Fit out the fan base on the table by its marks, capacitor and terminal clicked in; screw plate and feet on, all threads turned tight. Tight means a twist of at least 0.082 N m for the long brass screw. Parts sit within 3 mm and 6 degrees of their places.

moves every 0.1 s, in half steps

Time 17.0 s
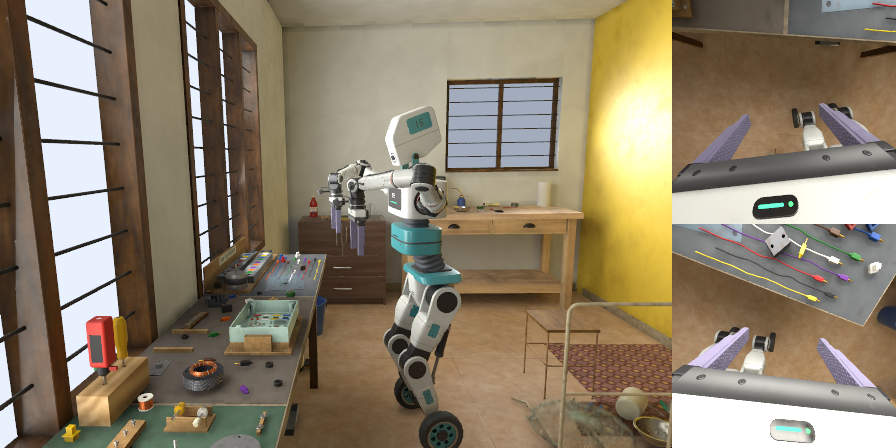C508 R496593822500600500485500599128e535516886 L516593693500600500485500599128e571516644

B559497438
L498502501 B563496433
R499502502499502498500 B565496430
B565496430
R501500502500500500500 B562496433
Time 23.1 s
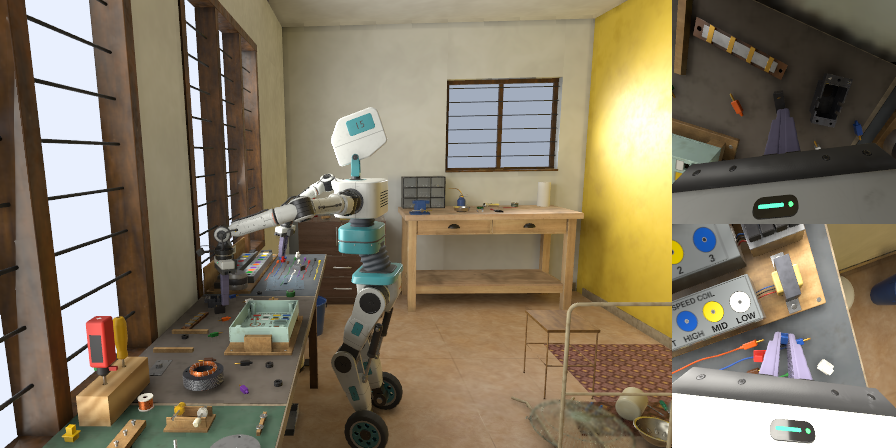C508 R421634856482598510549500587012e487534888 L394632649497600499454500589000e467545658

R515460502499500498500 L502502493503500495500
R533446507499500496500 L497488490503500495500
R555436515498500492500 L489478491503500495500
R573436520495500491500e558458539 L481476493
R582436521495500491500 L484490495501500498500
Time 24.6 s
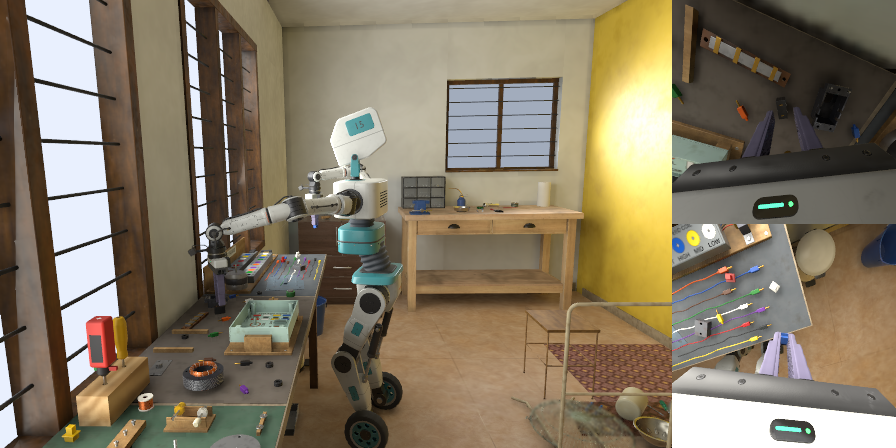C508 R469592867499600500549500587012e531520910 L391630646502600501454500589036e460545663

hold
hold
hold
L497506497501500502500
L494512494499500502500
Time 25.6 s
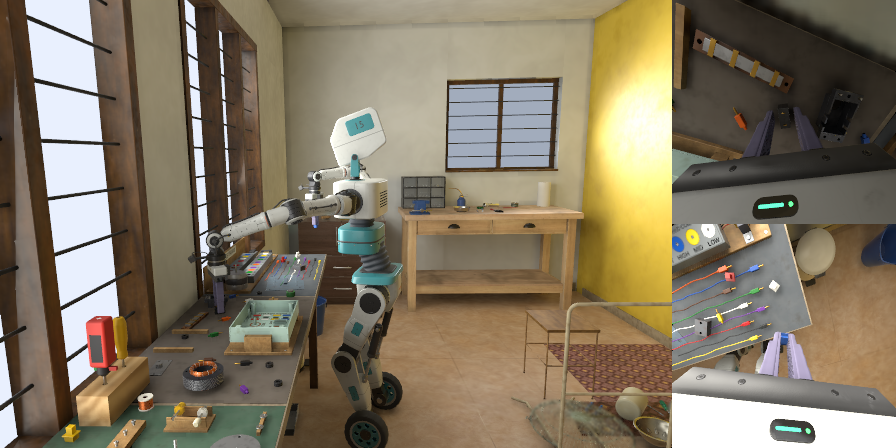C508 R469592867500600500549500587012e531520910 L390637645500600500455500589028e459547664

hold
hold
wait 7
L502490499
L505478496500502500500
L515462489500504500500
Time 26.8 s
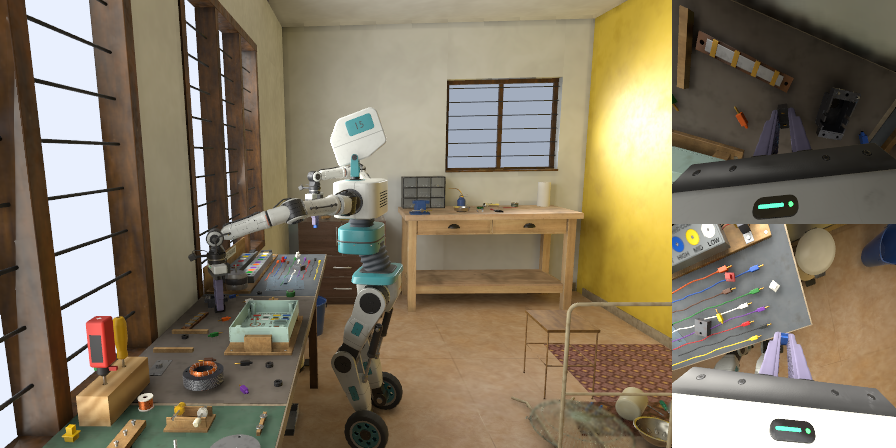C508 R469592867500600500549500587012e531520910 L390635645500600500455500589017e460546663

L529448479500508500500
L548442466500512500500
L562440456500516500500
L570444449502518499500
L573448446502518499500
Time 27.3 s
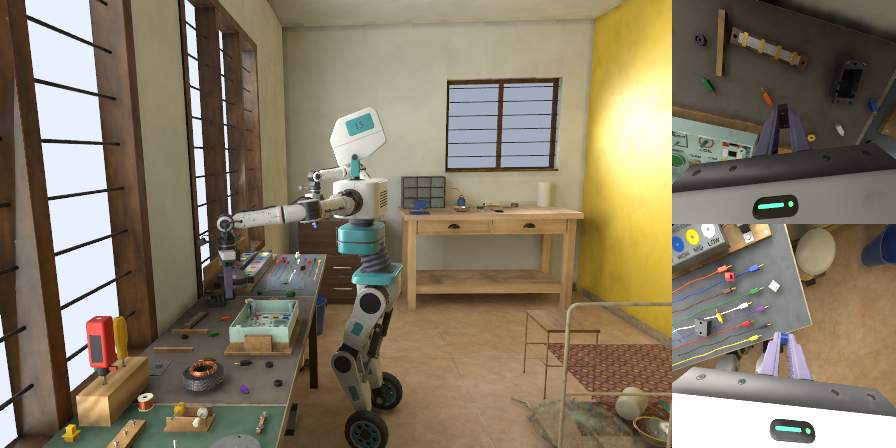C508 R469592867500600500549500587012e531520910 L404619635499600500467499594017e477546652

L577462445499518498500
L581476442499518498500
L584488439499518498500
L586498438499518498500
L586502438499518498500e559534495
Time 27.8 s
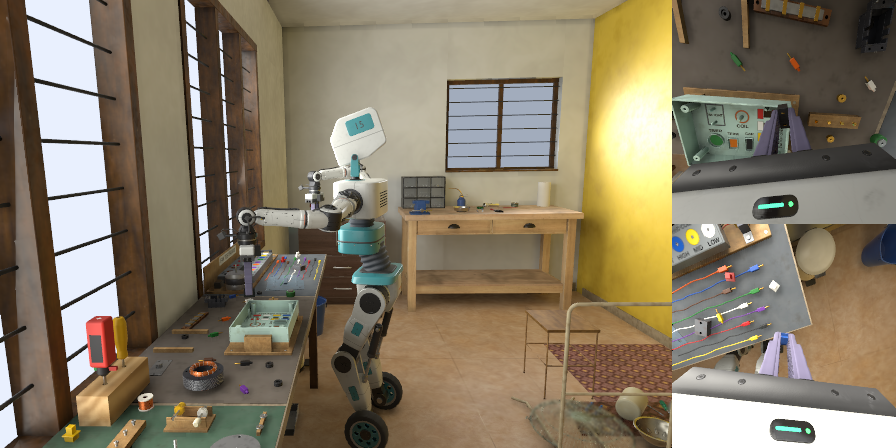C508 R469592867500600500549500587012e531520910 L426613619500600501483499599017e495553647

L586502438500518500500
L582502439500518500500
L579502442498516499500
L566502450498514499500
L554504458498512499500
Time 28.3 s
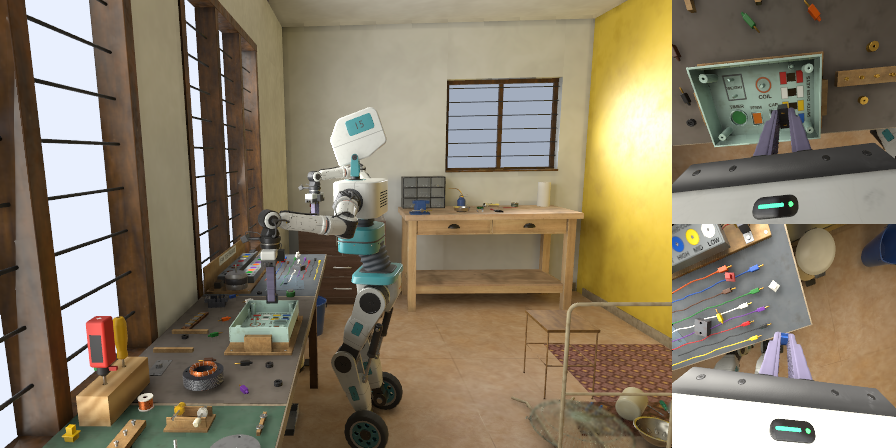C508 R469592867499600500549500587012e531520910 L447614603499600500499500600017e508558646

L537508472500508500500
L523512485500504500500
L508512493
L501510498
L500506500
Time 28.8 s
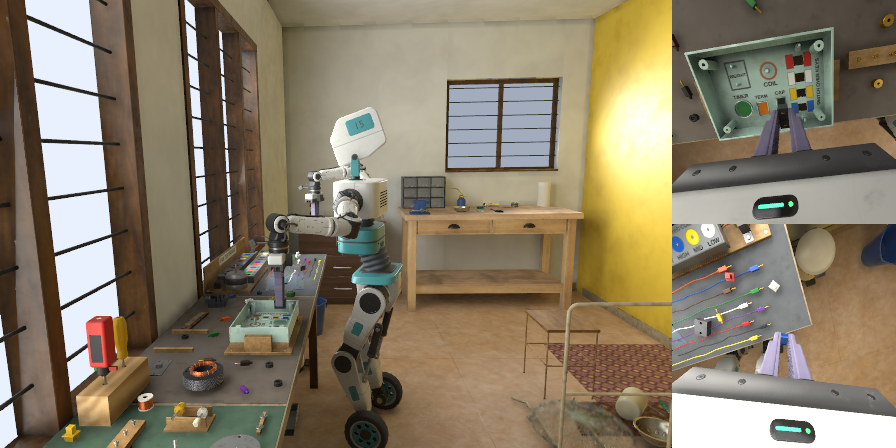C508 R469592867500600500549500587012e531520910 L453616599500600500503500600017e510559646

hold
hold
hold
L499506498
L499512496499502498500
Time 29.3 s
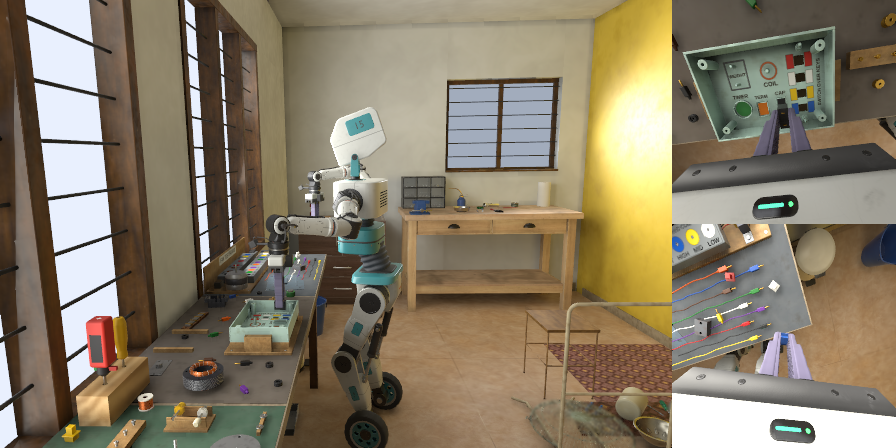C508 R469592867499600500549500587012e531520910 L453617599500600500503500600017e510559646

L499522496
L499532496
L499534496
L499530498e499514502
L500524500
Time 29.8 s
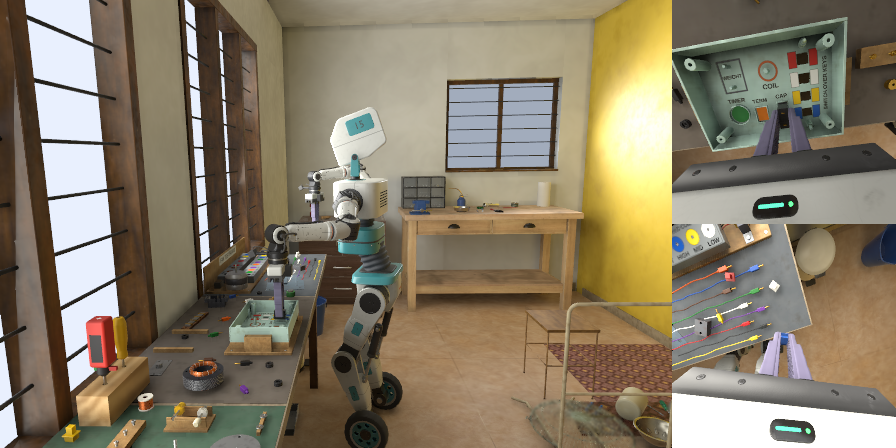C508 R469592867500600500549500587012e531520910 L453625598500600500504500600017e509561647

L502518499
L502514499
L500516500
L500520500
L502524499
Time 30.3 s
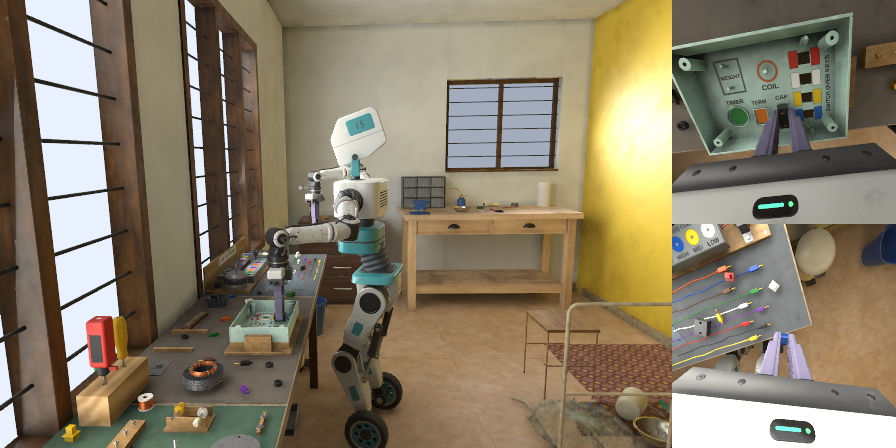C508 R469592868499600500549500587012e531520910 L453628598500600499504501600017e509562647

L502528499
L502526499
L502530499
L502532499
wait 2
L502528499
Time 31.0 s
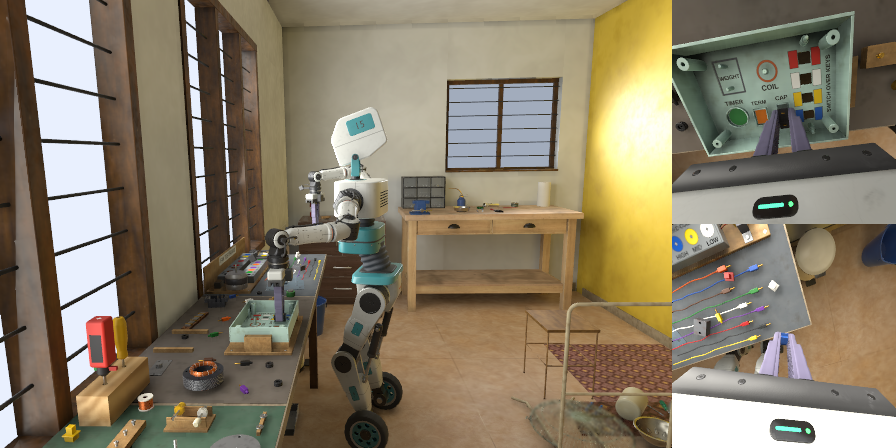C508 R469592868499600500549501587012e531520910 L453628598500600499504501600017e509562647

L502524499
L502518499
L500512500
L500508500
L500506500
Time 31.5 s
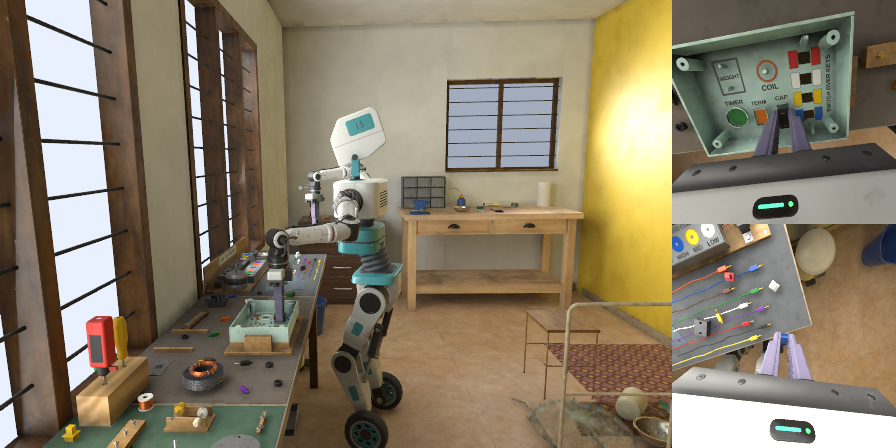C508 R469592868499600500549500587012e531520910 L453628598500600500504500600017e509562647

hold
hold
L500502500
L500500500
L500498500
L500496500
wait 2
L500496500500500500510
L500496500500500500508
hold
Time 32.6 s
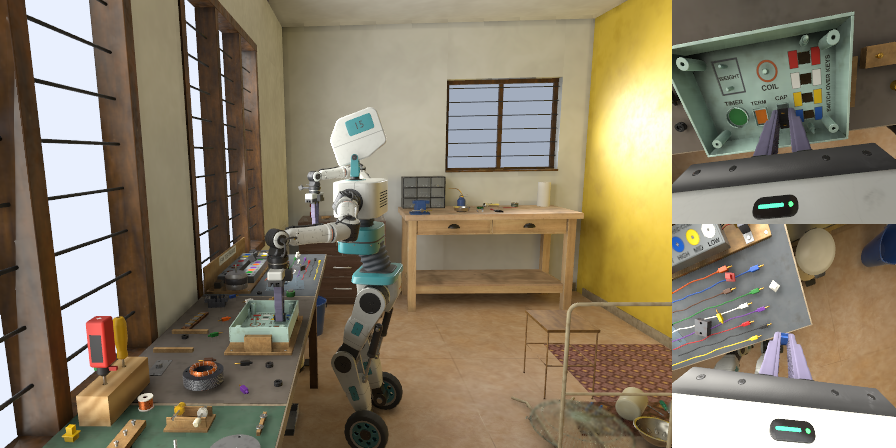C508 R469592867500600500549500587012e531520910 L453628598500600500504500600017e510562647

hold
hold
hold
L500496500
L501486502
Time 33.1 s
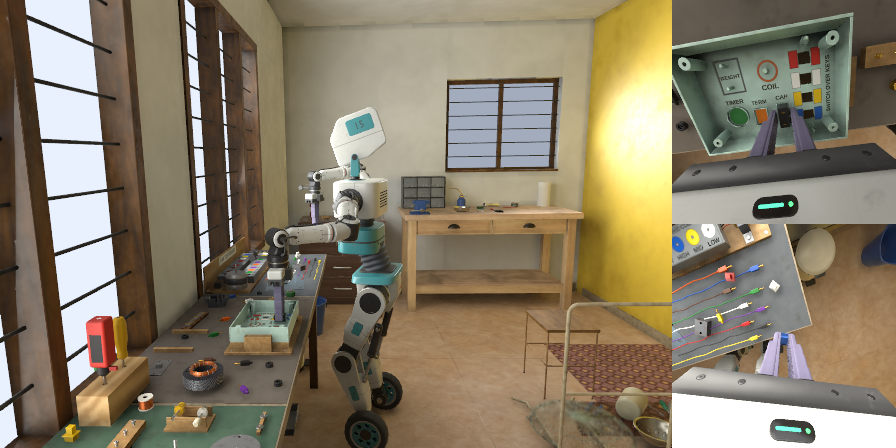C508 R469592867500600500549500587012e531520910 L453627598500600500504500600025e510561647

L501470504
L502454506
L502450520500502500533
L499458546500504500500
L499474571499506498500
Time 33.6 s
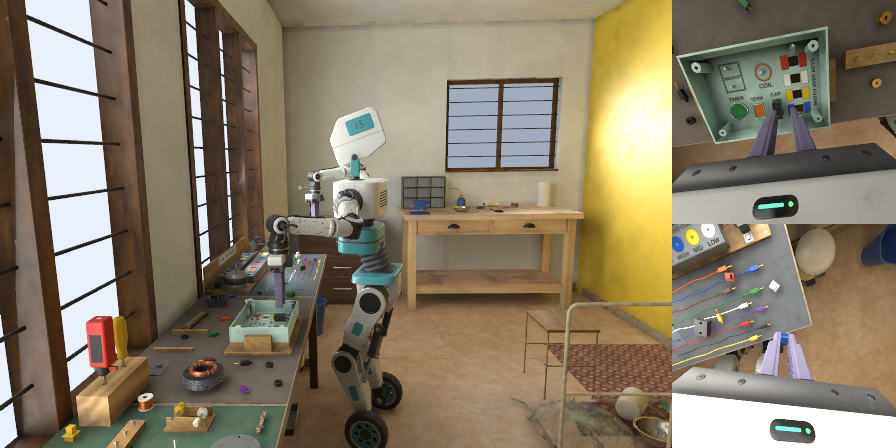C508 R469592867500600500549500587012e531520910 L453616603500600500505500600025e513560647

L497486593500506500500e545504505
L497494606502508499500e547490504
L496498610502510499500e534484502
L490500610502510499500e525476501
L483500610504508499500
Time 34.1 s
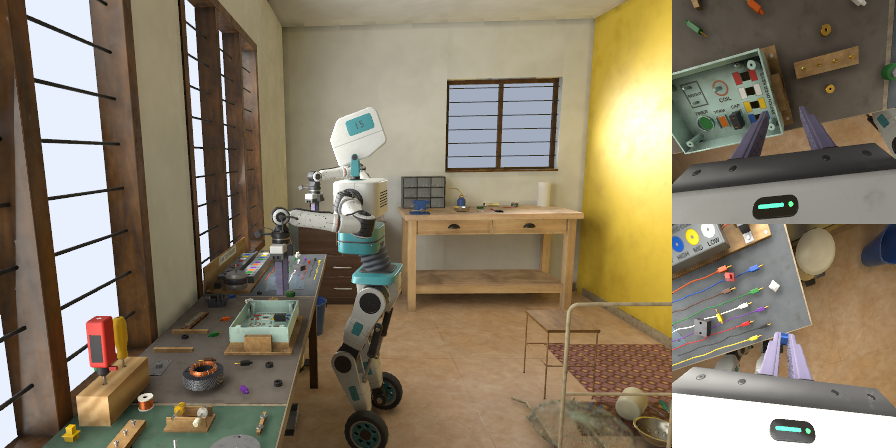C508 R469592867500600500549500587012e531520910 L451614630500600498513502599058e524557648

L480500611504508501500
L475502610502510501500
L475502608502510499500e469500495
L475502608504510499500e463502495
L475500608504508499500
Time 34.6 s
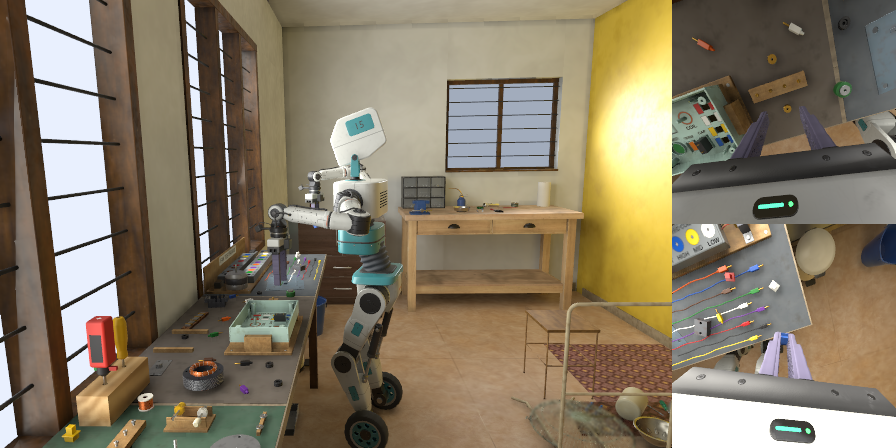C508 R469592867499600500549500587012e531520910 L445614660500600499522501598058e518556647

L476500608502508499500
L476502608502510499500
L476500608502510501500
L476500606502510501500
L476500606502508499500
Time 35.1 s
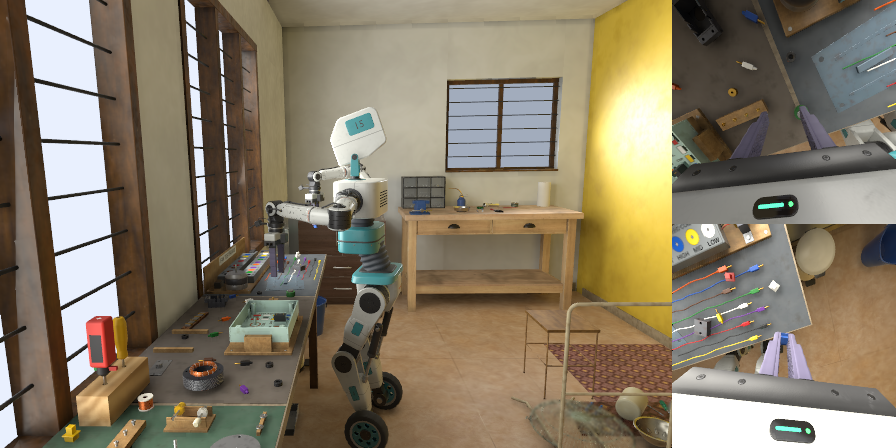C508 R469592867500600500549500587012e531520910 L439614689500600499530501595058e500551646

L476500606502508499500
L476500608501510502500
L474500606501510502500
L476500606502510499500
L478500607502508499500e404476555
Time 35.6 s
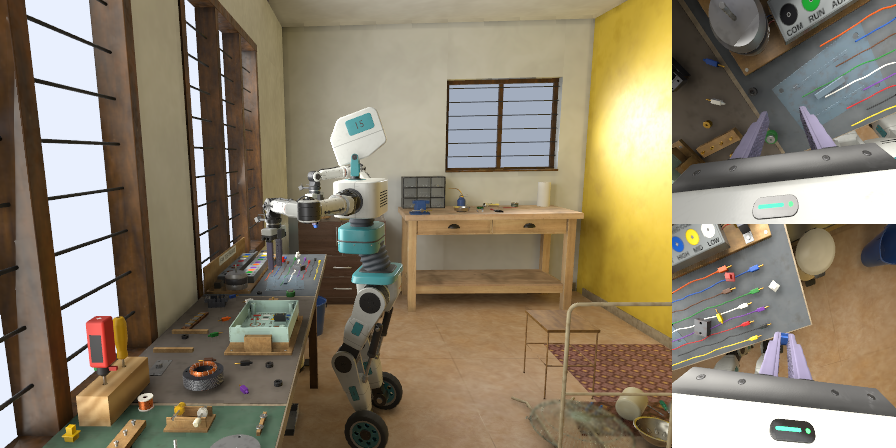C508 R469592867499600500549500587012e531520910 L432614718500600499538501593058e472545655

L487502607502508501500e412472560
L499504605502510501500e420476566
L513508605502510499500e426488566
L525512603500510500500e429490576
L530514604502508501500
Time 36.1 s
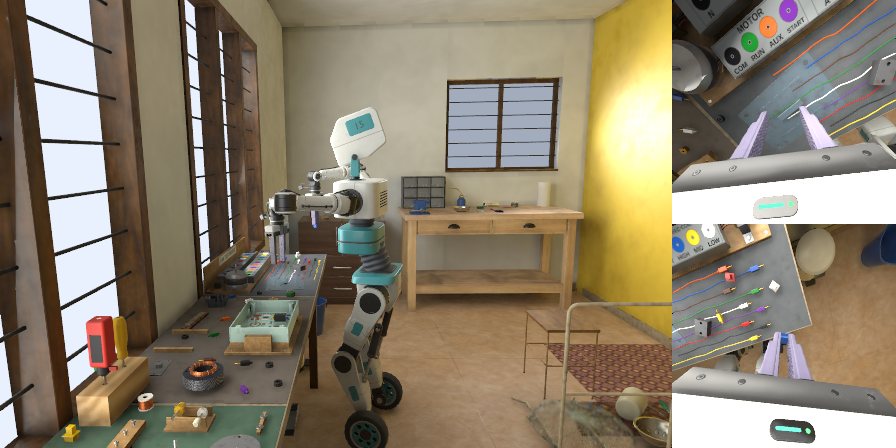C508 R469592867499600500549500587012e531520909 L432616744501600499545500589058e449540674

L533514603502508501500
L533512603502510499500
L533512603502510499500
L533512603502508499500
L533514601502508499500e470500606
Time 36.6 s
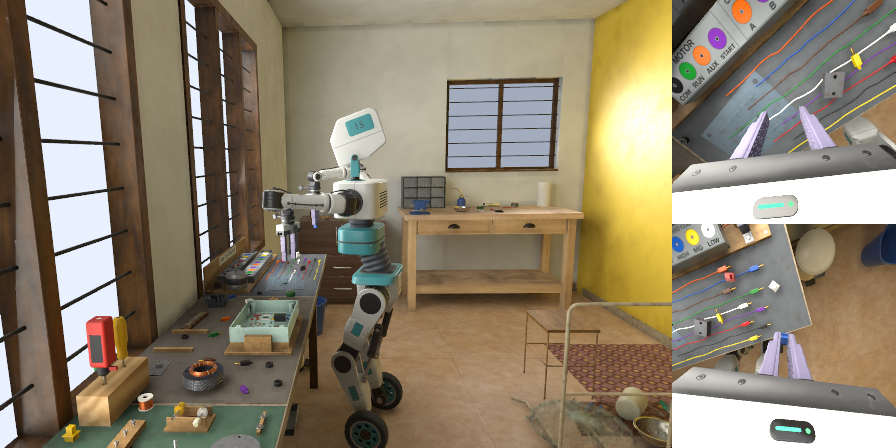C508 R469592867500600500549500587012e531521909 L442620775500600499553501585058e435540701

L532514599502510499500
L529512589501508502500
L523512577502506501500
L518512559502506499500
L512514538
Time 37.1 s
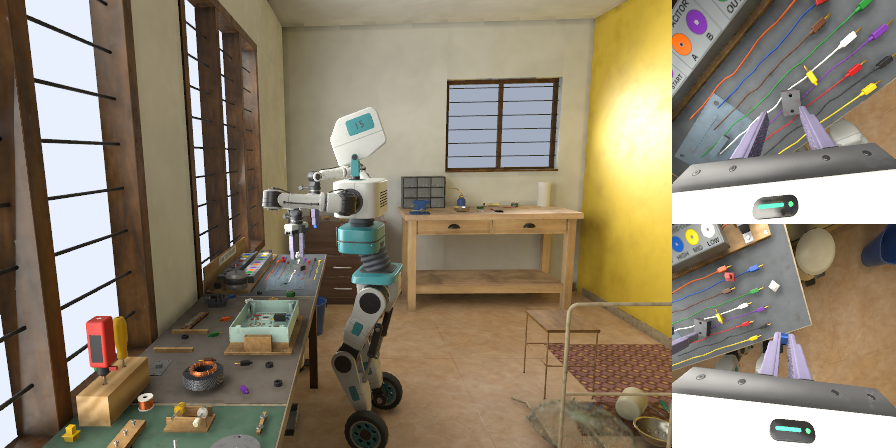C508 R469592868500600500549500587012e531520910 L449623797500600499559500581058e431542726

L506512521
L502512508
L500510500
hold
hold
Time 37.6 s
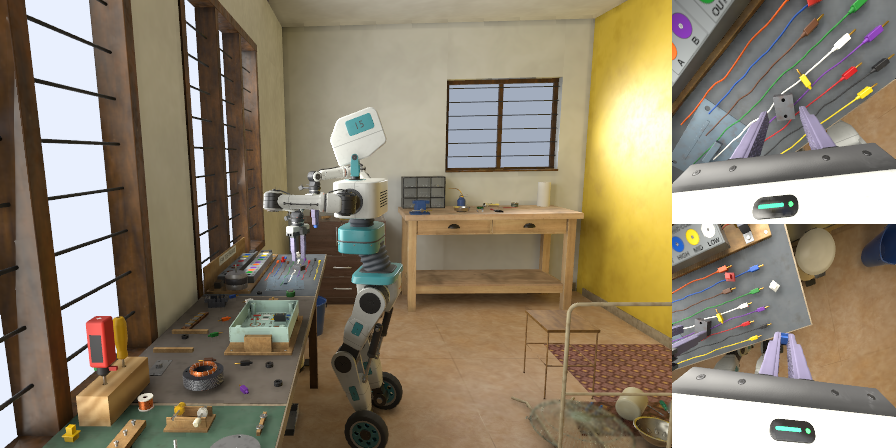C508 R469592867499600500549500587012e531520910 L450626800500600500559500581058e432544729

L500500500
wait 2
L500506500500502500500
L499514502
L497528503
L497540503
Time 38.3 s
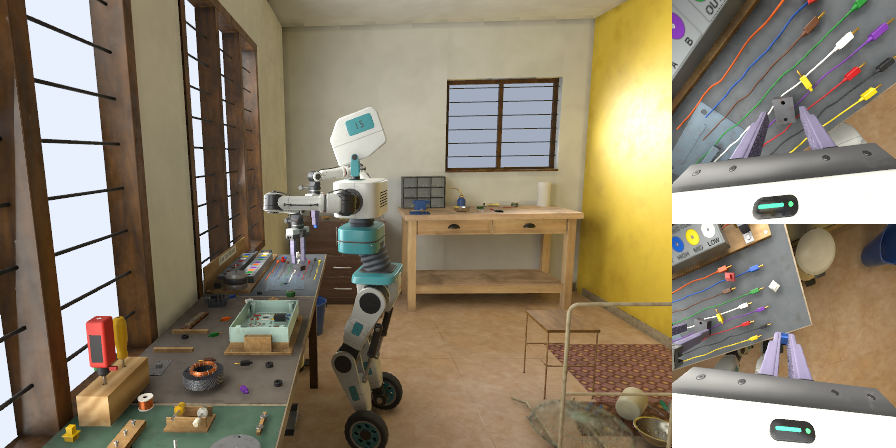C508 R469592867499600500549500587012e531520910 L450630800500600500560500580058e432546729

L499544502e500518508
L501540502501500502460
L500526500501500502460
L500512500502500499460
hold
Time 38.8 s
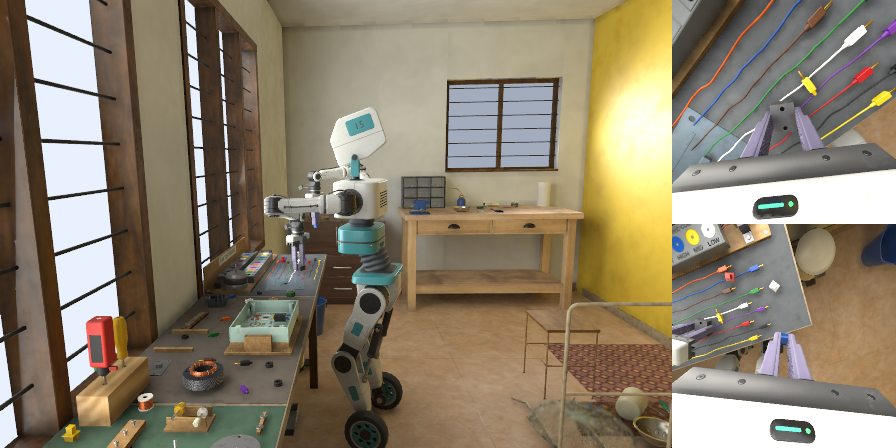C508 R469592867499600500549500587012e531520910 L450638800500600500560500580040e432550730

L500500500500500500460
hold
hold
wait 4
L499490498
L498478494
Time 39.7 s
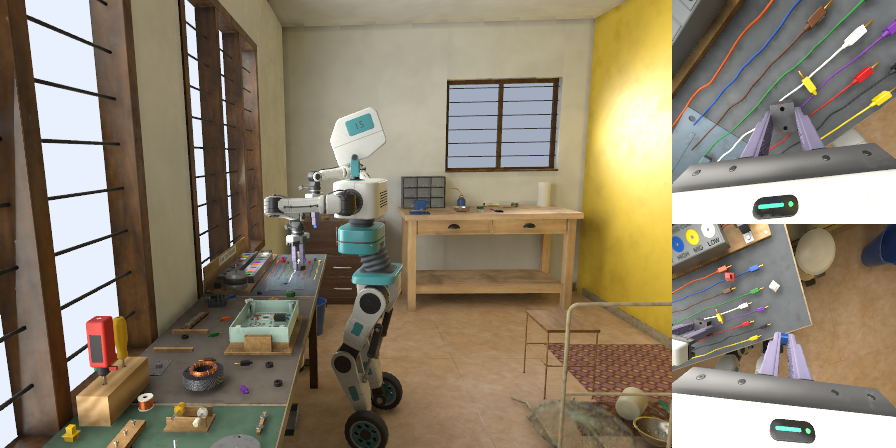C508 R469592867500600500549500587012e531520910 L450637800500600500560500580040e432549730

L493458483
L488444466
L479438446
L474438428e505462421
L471440419e512462410
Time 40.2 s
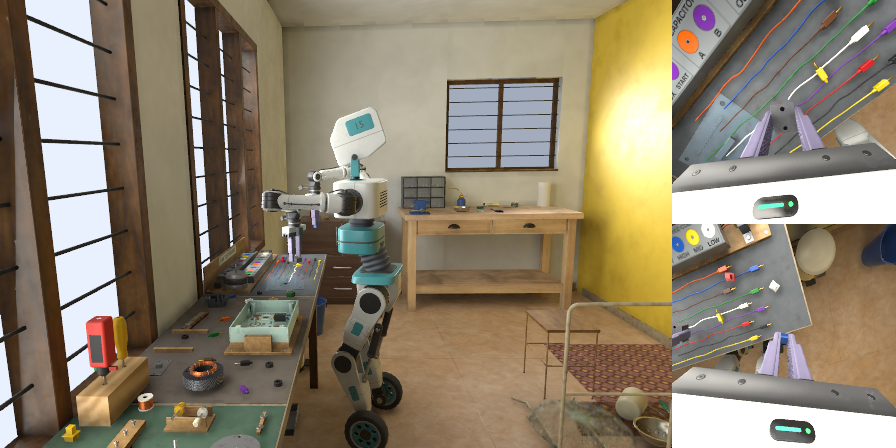C508 R469592868500600500549500587012e531520910 L446623789500600501560499580040e432542716

L468440416e520464408
L470440417
L469438418
L468440416
L469440418
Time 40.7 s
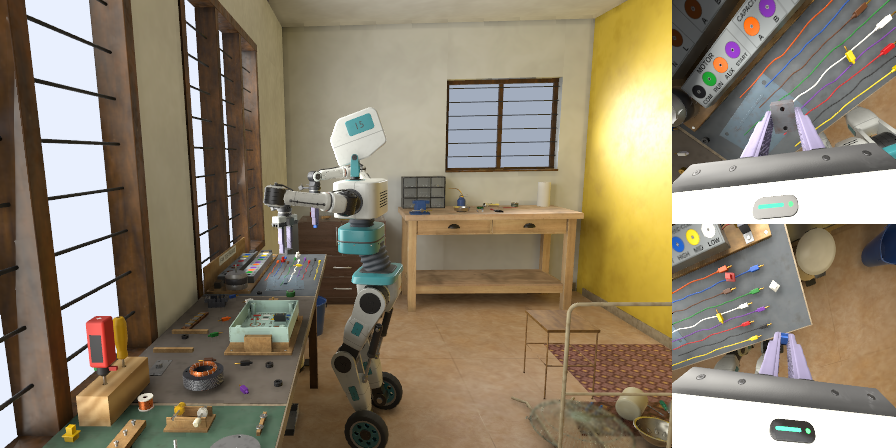C508 R469592867499600500549500587012e531520910 L437607766500600501560499580040e440535691

L471442419
L472444423
L475452432
L479460446e531490463
L484472463
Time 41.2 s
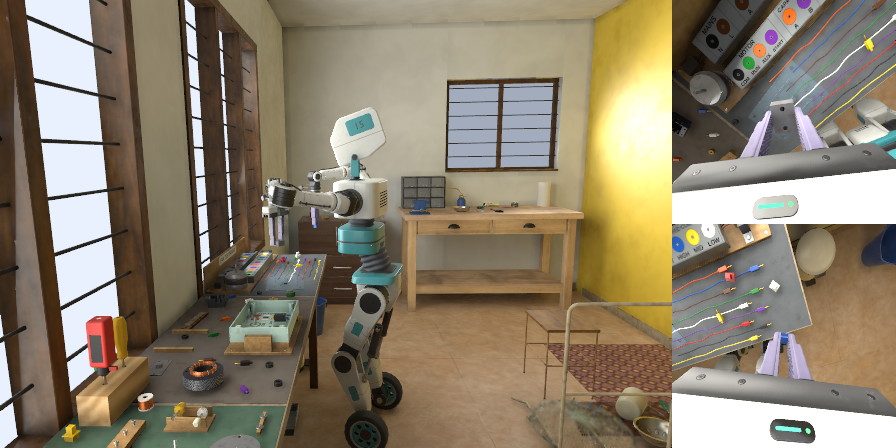C508 R469592867500600500549500587012e531520910 L430594747500600501560499580040e450533674

L489482478
L495490489
hold
hold
hold
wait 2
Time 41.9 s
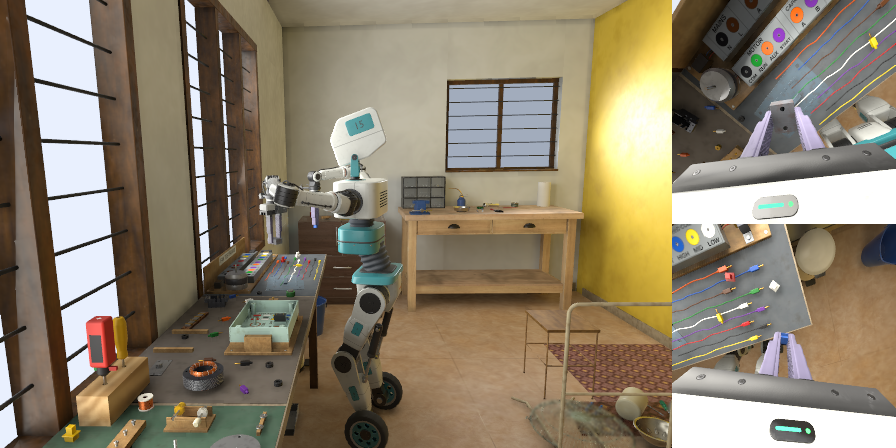C508 R469592867500600500549500587012e531520910 L429592744500600500560500580040e452533672

B498500495
B496500487
B494500478
R502500501 B492500469
L501498502 B490500460
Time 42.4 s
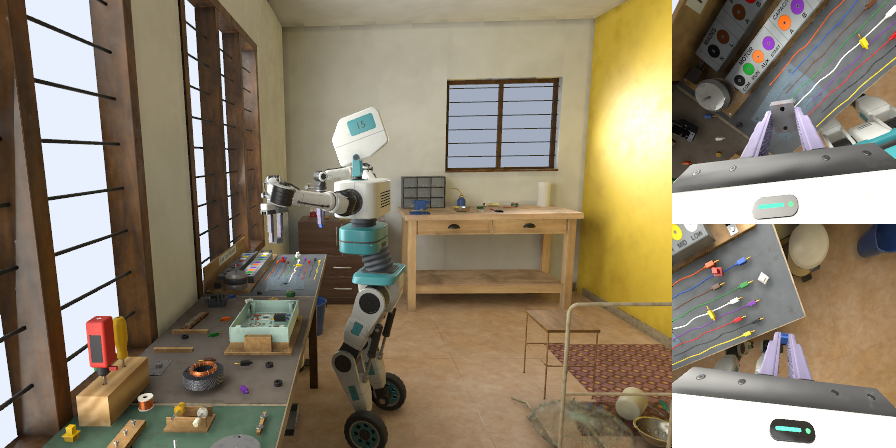C508 R479592872500600500556500583012e542520909 L429592751500600500566500575040e448533677

R502500501 B488501452
B486501444
B484501438
B482501433
R502500501 B481501428
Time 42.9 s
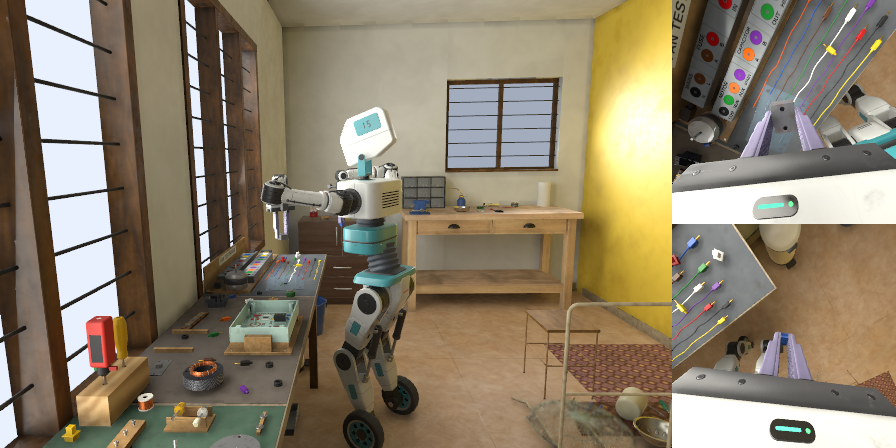C508 R510592880499600500573500568012e578520902 L434592774500600500581500559040e436533696

B481501423
L501498502 B480502421
B479502419
B479502419
B480501419
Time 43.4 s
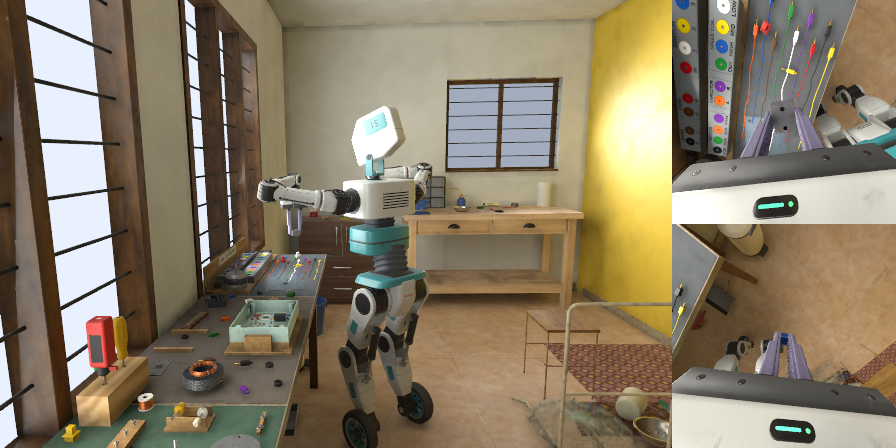C508 R552592879499600500590500543012e623521880 L448592800500600500595500532040e426533726

B480501421
B480501423
B481502427
B483502431
B484501437
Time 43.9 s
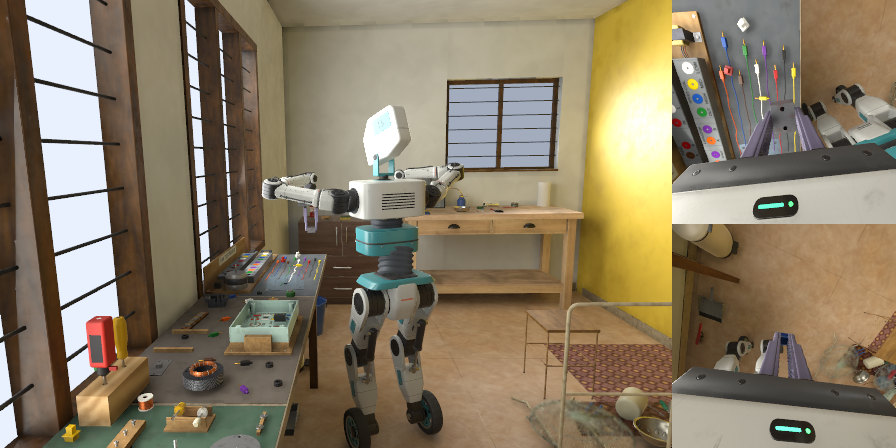C508 R589592867500600501599500516012e659521848 L467592820500600500600500504040e426533755

B486500443
L499496498 B487500451
B489501459
B492501467
R498500501 B494500476
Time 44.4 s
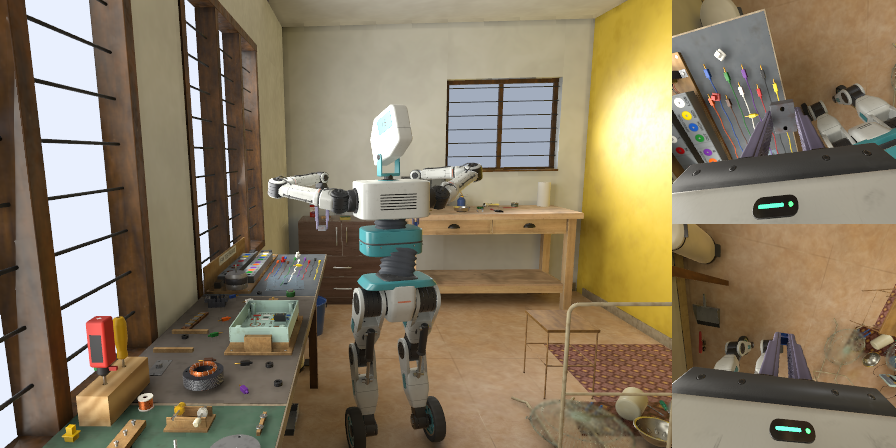C508 R608592855500600501600500500012e675521823 L481592829500600500599500488040e430533773

R498500501 B496500485
R498500501 L499498498 B498500494
B497500497
B491500495
B483500490
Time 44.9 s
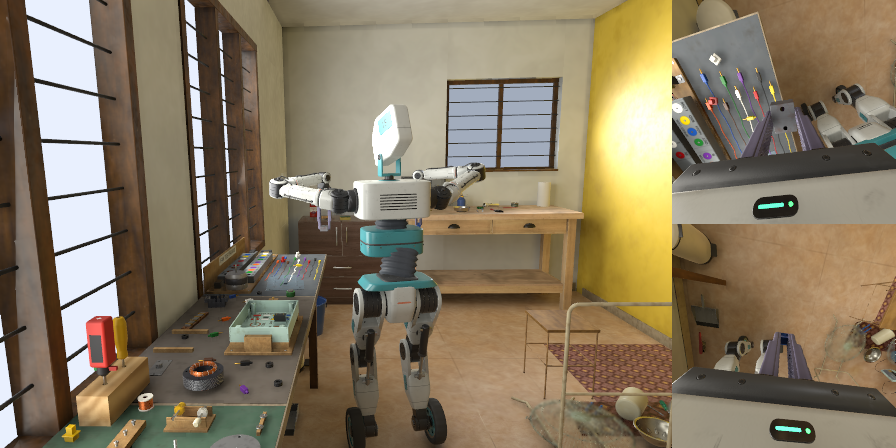C508 R611592852500600500600500497012e678520817 L483592828500600500599500485040e431533775

B476500486
B469500483
B463501479
B457501475
R501498498 L502496499 B452501472
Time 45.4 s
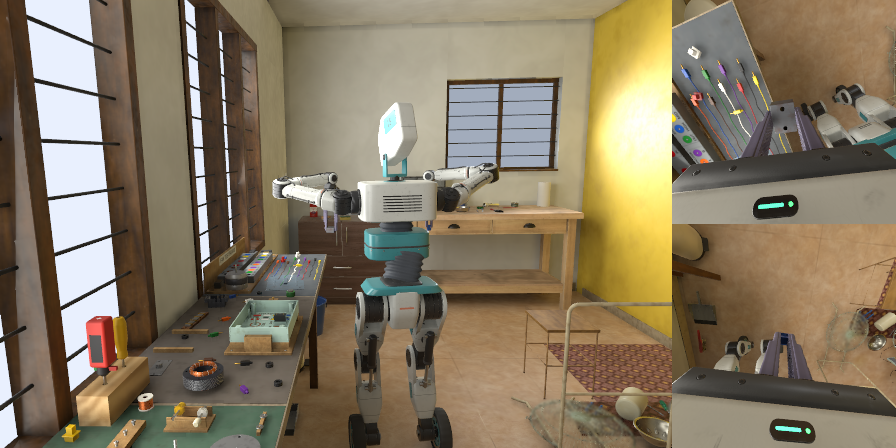C508 R622592828500600500599500490012e685520791 L493592815500600500597500477040e436533767

B447501470
B443502467
L499498498 B439502464
B435502462
B432502461
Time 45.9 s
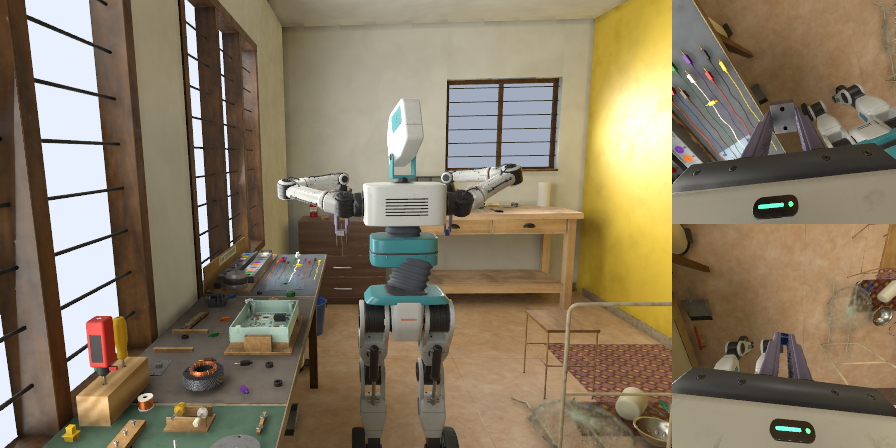C508 R637592787500600500597500477012e694520744 L507592791500600500594500465040e444533752

B430503460
B429503459
B428503459
B428503458
B428503458
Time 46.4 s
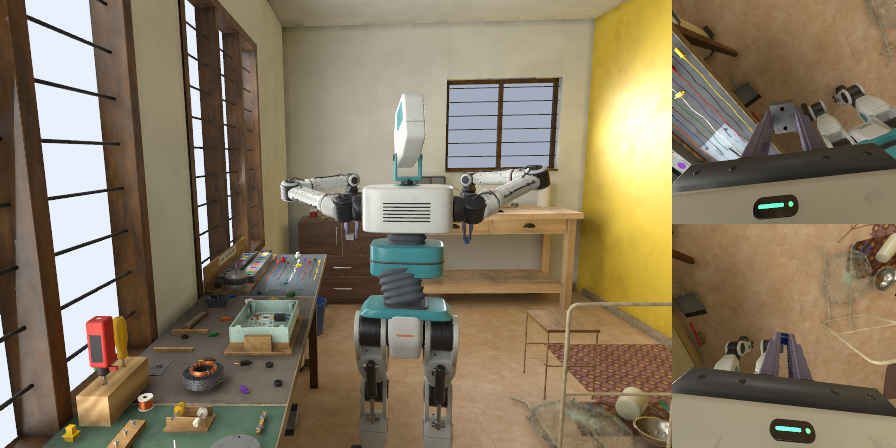C508 R646592736500600501592500462012e696521685 L519592761500600500587500450040e450533732

B429503459
B431502461
B434502462
B437502463
B441502465
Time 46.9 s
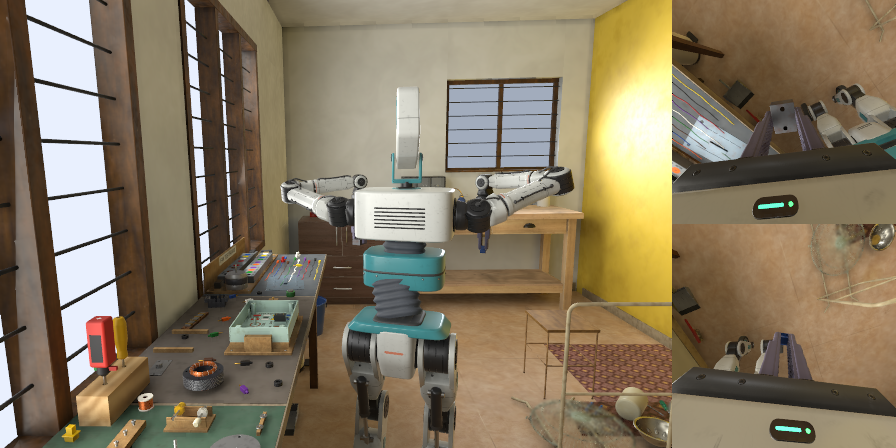C508 R648592688500600501586500449012e689521629 L525592731500600500579500438040e453533712

B445502468
B450501471
B455501474
B461501478
B467501481
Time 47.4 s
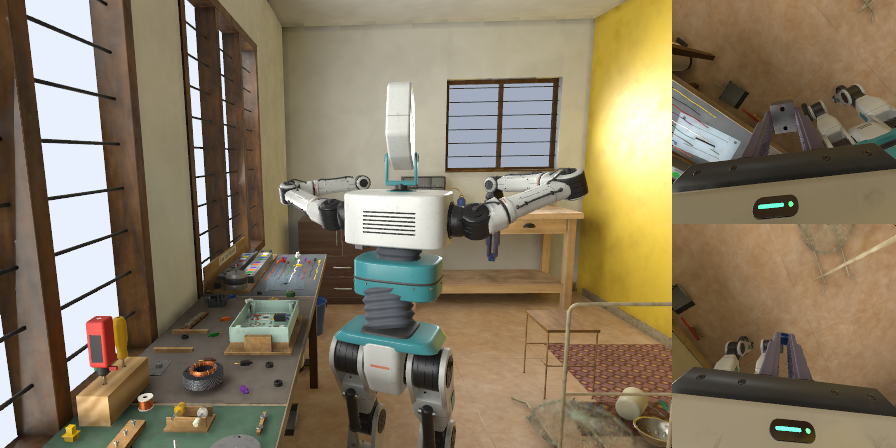C508 R645592655500600501580500440012e679520590 L527592710500600500572500431040e453533698

B473500485
B480500488
R501500502 L500498500 B487500492
B494500496
B497500503
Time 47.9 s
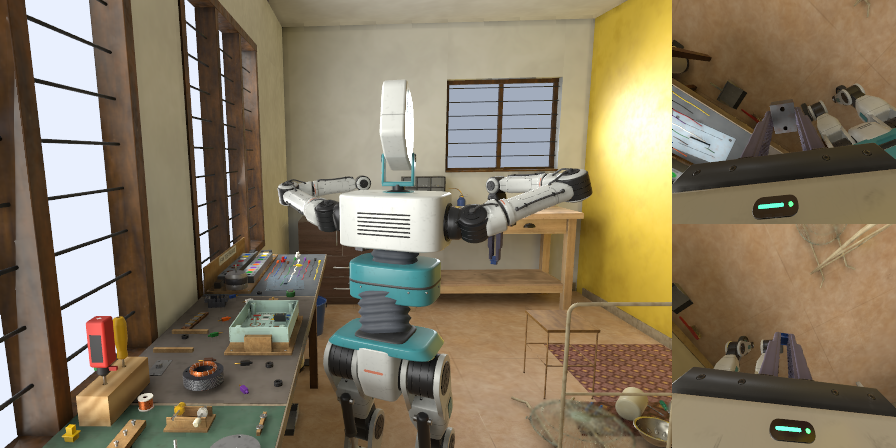C508 R643592645500600501578500438012e675520576 L527592704500600500570500428040e453533692

B494500511
B488500520
B481499529
R498500499 B476499538
L498498499 B471499546
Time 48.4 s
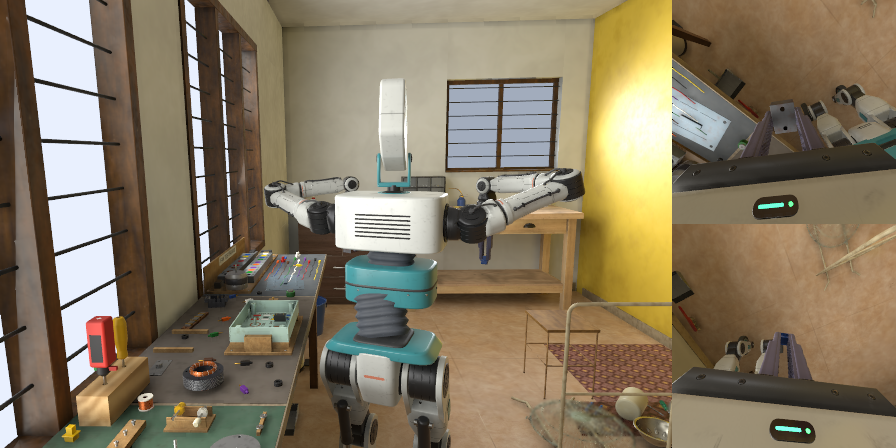C508 R635592647500600500583500445012e672520581 L514592695500600500576500435040e441533678

R498500501 B467499554
B463498561
L499496498 B459497567
L499496498 B456497571
B453497575
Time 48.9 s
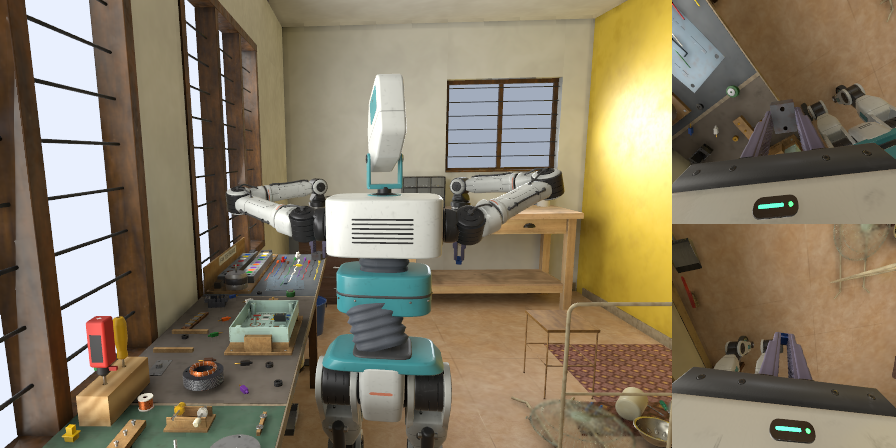C508 R609592647500600500595500468012e663520593 L479592662500600500590500457040e416533632

B452497579
B451496581
R500500500 B450496581
B450496580
B452496579
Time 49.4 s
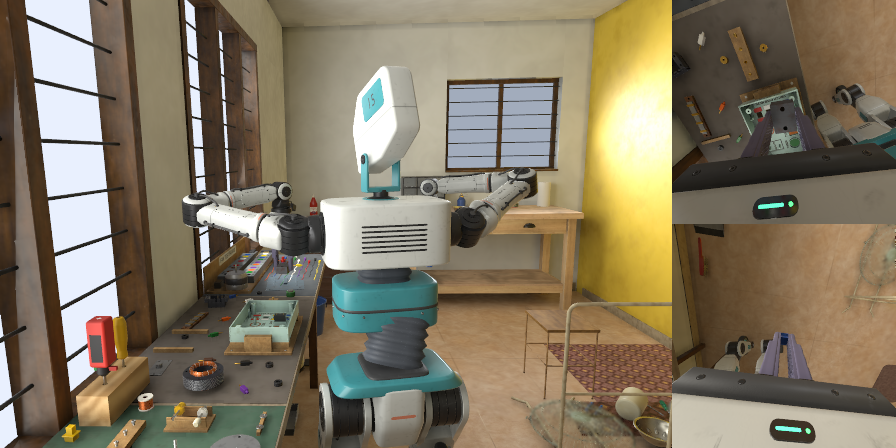C508 R580592639500600500600500498012e648520604 L452592614500600500599500486040e401533566

B454497577
B456497573
B458497568
B462498562
B466499556
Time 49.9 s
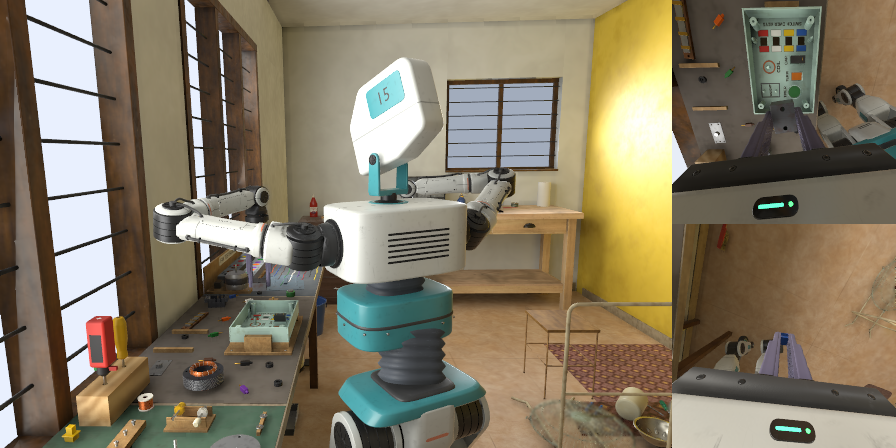C508 R558592625500600501597500524012e633520609 L442592568500600501599500512040e405533507

R501500502 B470499549
L501498502 B475499540
B481499531
R502502501 B486499523
L501500504498500501500 B492500514
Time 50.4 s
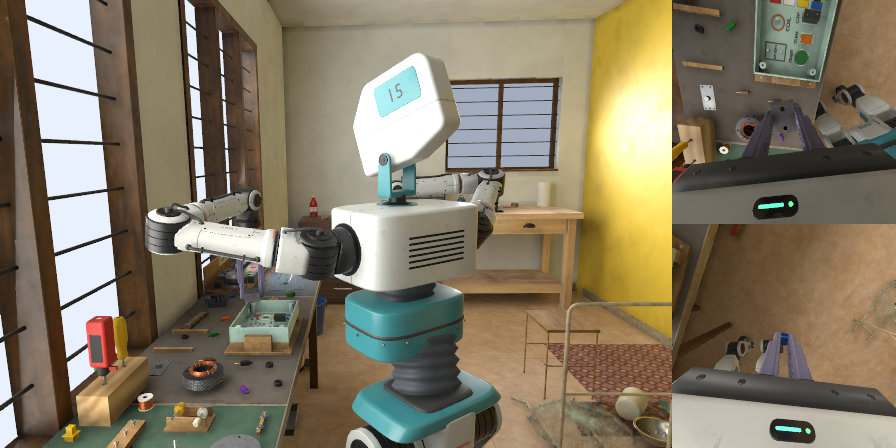C508 R550592617500600501593500537012e625520610 L441592546500600500597500525040e413533477

R502500501
hold
L499498502
hold
hold
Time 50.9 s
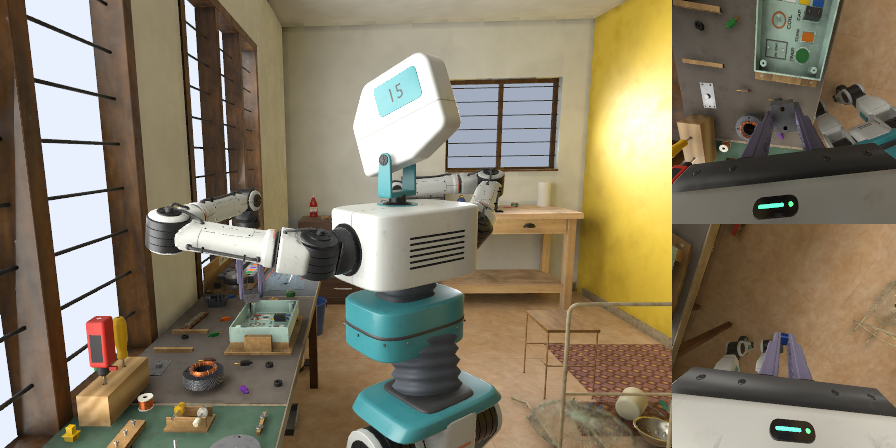C508 R549592617500600500593500537012e625520610 L441592546500600500597500525040e414533476

hold
hold
L499500504500494500500
L497504509500488500500
L495512518500480500500
L493516525500472500500
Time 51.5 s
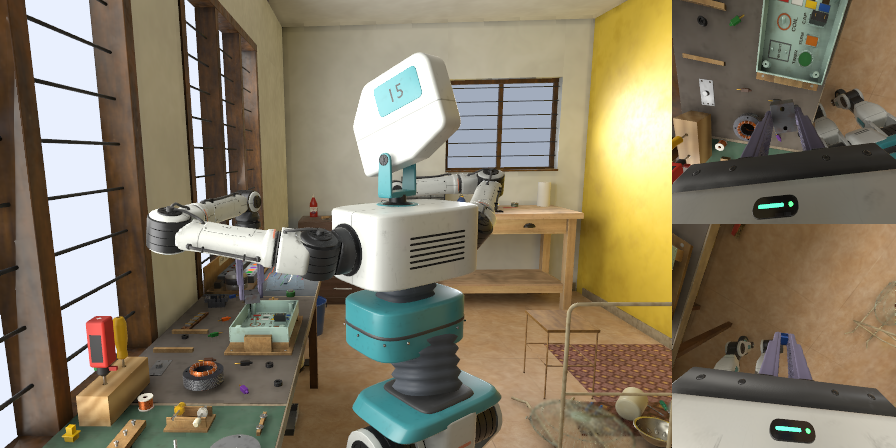C508 R549592617500600500593500537012e625520610 L440593548500600500594500533040e414533478

L492518530500468500500
L493518531500464500500
L493520531500464500500
L491520532501464502500
L491520532502464501500
